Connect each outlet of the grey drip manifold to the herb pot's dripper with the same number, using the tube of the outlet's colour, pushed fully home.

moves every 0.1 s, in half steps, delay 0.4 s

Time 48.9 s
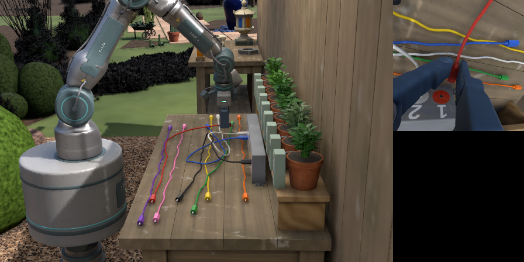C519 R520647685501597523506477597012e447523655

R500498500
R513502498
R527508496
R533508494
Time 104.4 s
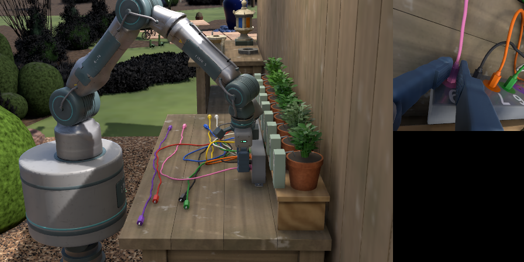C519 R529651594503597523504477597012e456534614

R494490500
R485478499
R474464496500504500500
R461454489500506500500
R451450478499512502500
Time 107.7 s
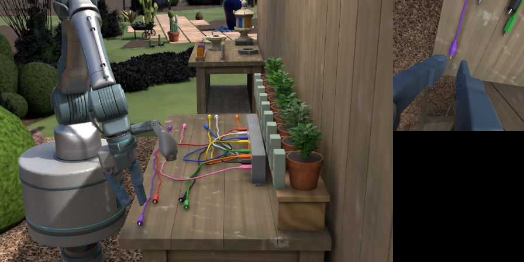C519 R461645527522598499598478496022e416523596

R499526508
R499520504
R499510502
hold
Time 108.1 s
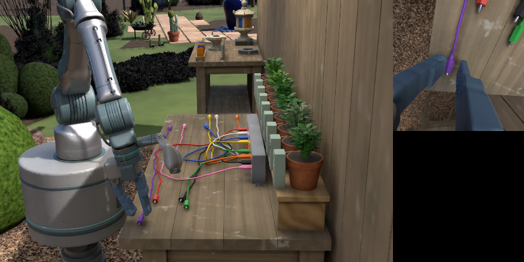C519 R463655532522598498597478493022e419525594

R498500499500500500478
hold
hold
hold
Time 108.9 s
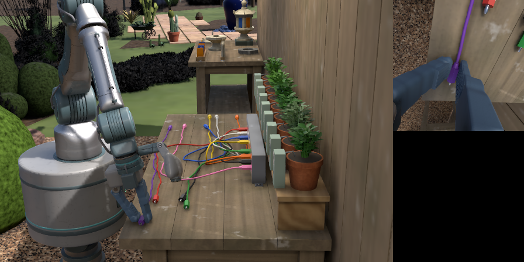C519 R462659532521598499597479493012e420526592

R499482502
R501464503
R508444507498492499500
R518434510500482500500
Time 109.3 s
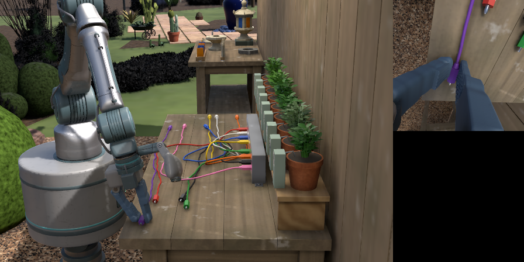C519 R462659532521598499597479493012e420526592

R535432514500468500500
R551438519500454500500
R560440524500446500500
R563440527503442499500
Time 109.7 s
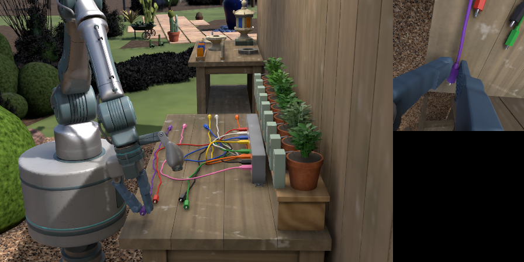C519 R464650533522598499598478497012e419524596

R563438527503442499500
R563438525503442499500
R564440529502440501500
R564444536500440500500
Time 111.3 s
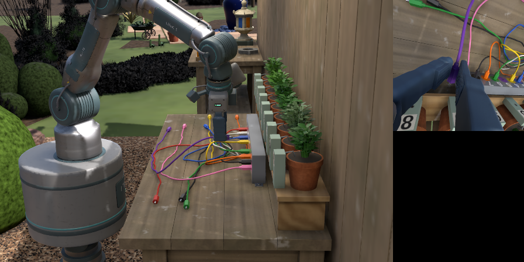C519 R513620577501598522509478597012e438523613

R515502511
hold
R497496501501500498500
hold
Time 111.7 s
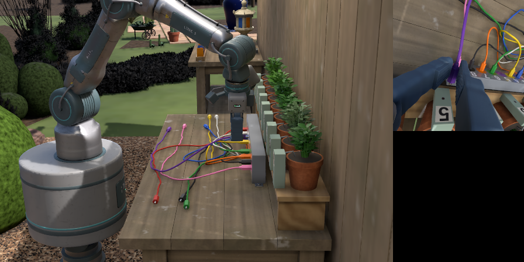C519 R524624585501598522506478597012e446526615

hold
R511502497
R523508493
R530510493
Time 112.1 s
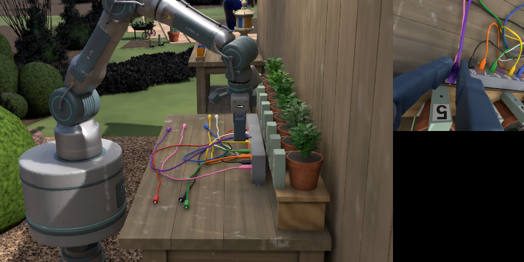C519 R526624586501597522506478597012e447527615

R528508492
R527504496
R524500497
R517498499
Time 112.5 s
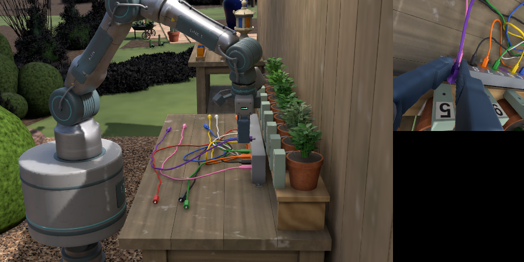C519 R529626585501597522506478597012e449529614

R512496502
R512496502
R513498500
R517498499
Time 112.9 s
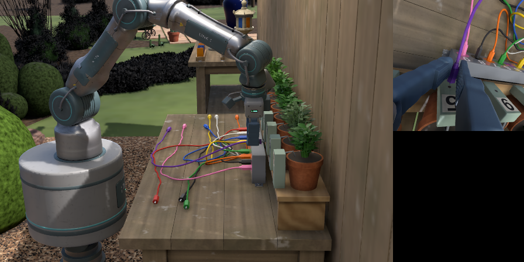C519 R535627583501598522506478597012e454533612

R521498499
R526498498
R530498497
hold
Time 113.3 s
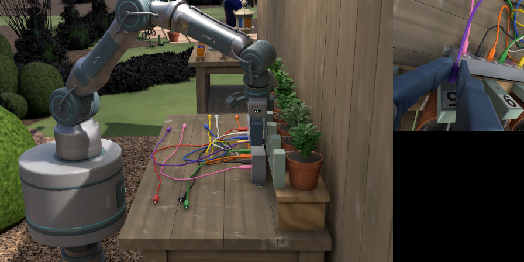C519 R537627584500597523506477597012e457536612

hold
R513498498
R504498499
R497498501
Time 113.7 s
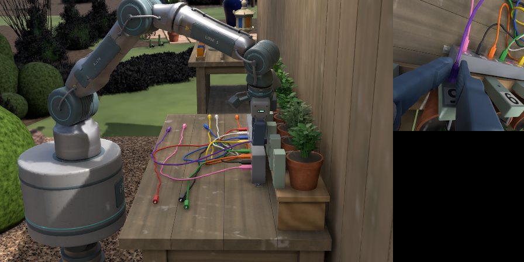C519 R538627583499597523506477597012e459538611

R494496500
hold
hold
R493496502
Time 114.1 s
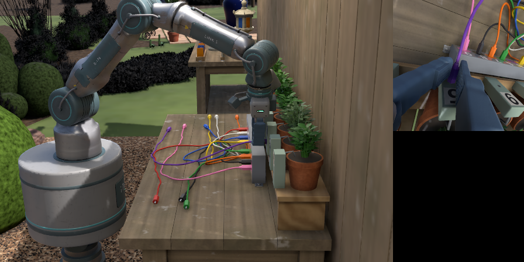C519 R538627583500597522506478597012e458537611

hold
R491496501
hold
hold
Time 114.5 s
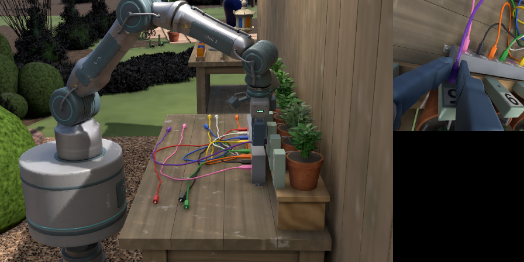C519 R538627583501597522506478597012e457536612

R497496503500500500500
hold
hold
hold
R497498501
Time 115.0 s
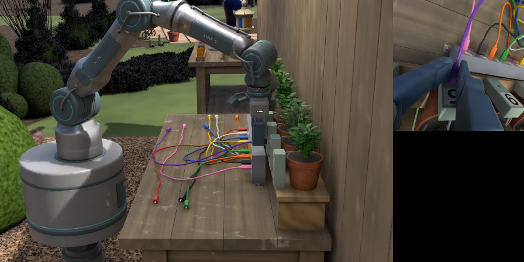C519 R538627583502597522506478597012e456535612

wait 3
R497496503500500500510
R495496503
R491494501
hold
hold
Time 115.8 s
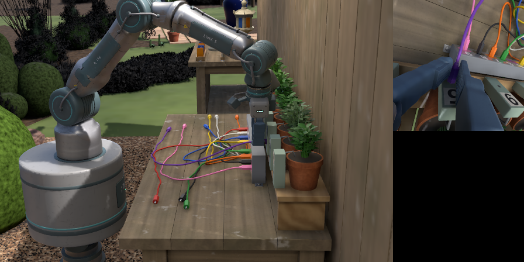C519 R538627583502597522505478597012e456536612

R497498501499502502500
R496494501
R486480504500500500500
R472468508500498500500
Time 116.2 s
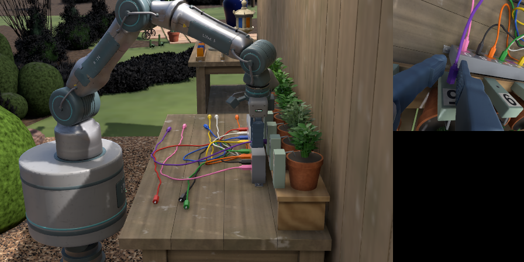C519 R537627584502597522505477597022e456535612

R456462519500496500500
R441466533500492500500
R424476551500486500500
R414486564500482500500
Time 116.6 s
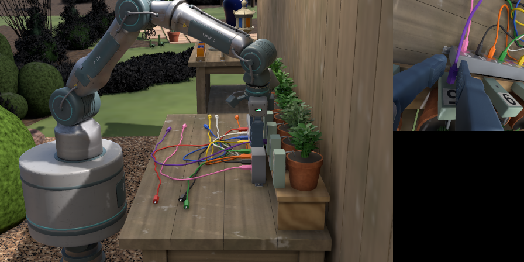C519 R537625583501597522506478597022e455534612

R413492581500478500500
R418496591499474502500
R427498600499470502500
R437502608501468503500
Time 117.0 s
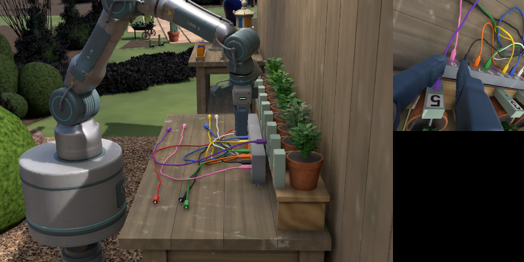C519 R522619592500597522498478597022e440522621

R444504614502466501500
R449504616502464501500
R451504617502466501500
R453506617501466503500
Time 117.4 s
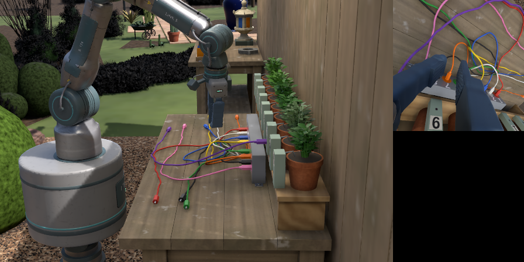C519 R505618611496598521479478595022e427514632

R453506617502466501500
R453504617502466501500
R452504615502464501500
R454506615502464501500
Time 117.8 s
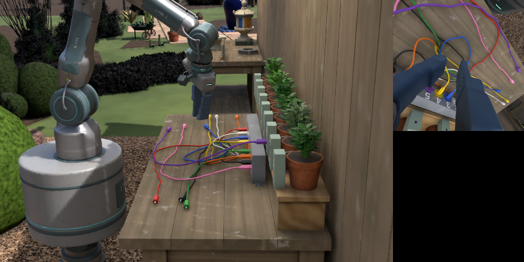C519 R495620633491598520458478588022e420511639

R454506615504466501500
R453504617504466501500
R453504617504466501500
R454506615502466501500
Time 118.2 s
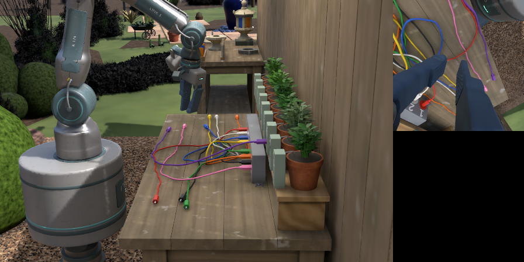C519 R484621657486598516437479574022e412509645

R459514613502468501500
R465524608504470501500
R474542599504472501500
R483556585504476501500
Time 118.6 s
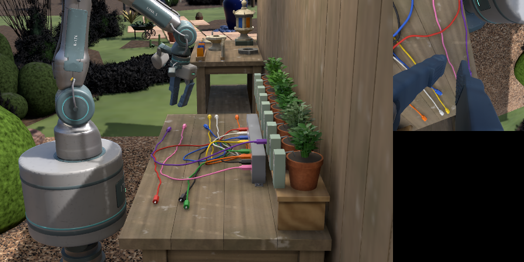C519 R474623682482598512420478555022e409509650

R493560567504482501500
R499556548502488501500
R501544534502492501500
R501530523
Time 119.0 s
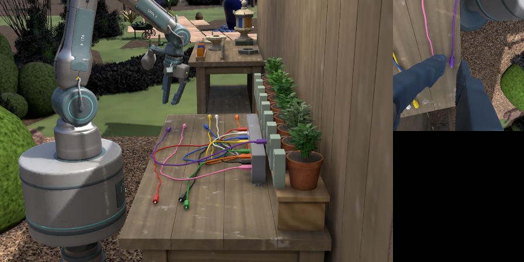C519 R466631706479598506408478533022e417512661

R501514511503498499500
R499502502
hold
hold
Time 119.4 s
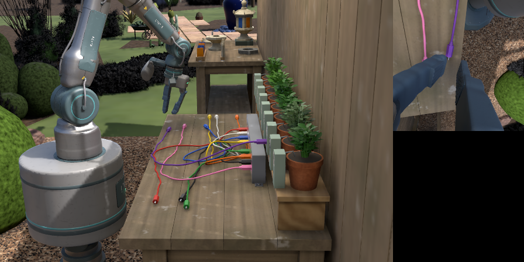C519 R465641715478597505406477525022e424515668

hold
hold
R499498496
hold
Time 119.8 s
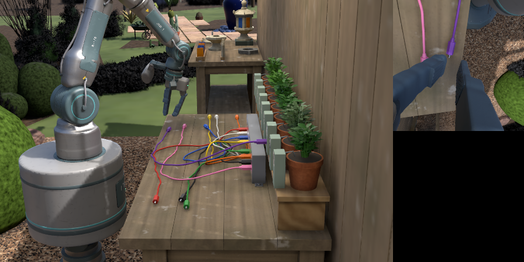C519 R465643717478597505406477524022e425516669

R499498496
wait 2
R497500497
R495512490
R492528480500498500500
R488540473500494500500
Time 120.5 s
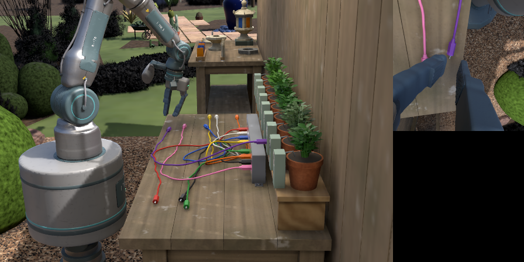C519 R466643717478597505406477524022e425515669

R486544472500494500500
R488540479
R494534487500498500500
R496526492
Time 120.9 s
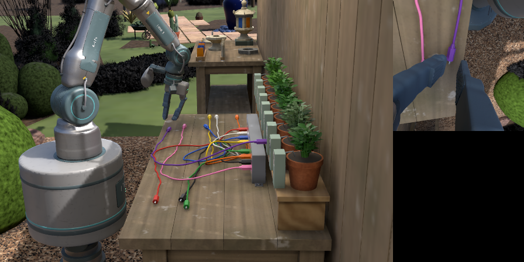C519 R465648714478597505405477523022e427516670

R499518496
R499510497
hold
R496502499500500500479
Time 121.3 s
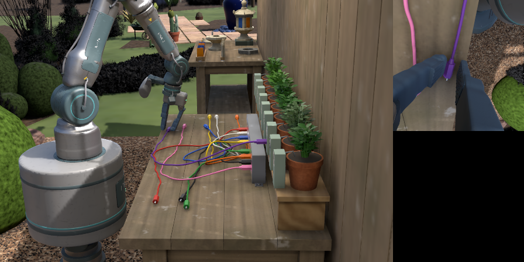C519 R463657710477597504405477520022e431518672

hold
hold
hold
hold
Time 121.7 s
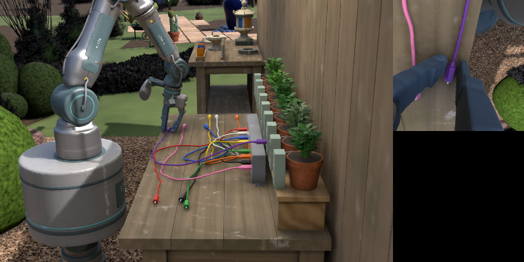C519 R463658710478597504405478521021e432519673

hold
R496484499
R497464497500502500500
R501444492500512500500
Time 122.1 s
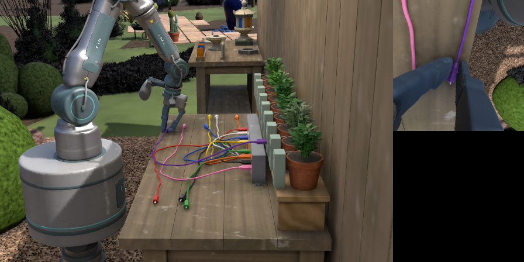C519 R463658710478597504405477521012e432519673

R504436482502524501500
R507442473502538501500
R509450467500548500500
R510456463498556499500
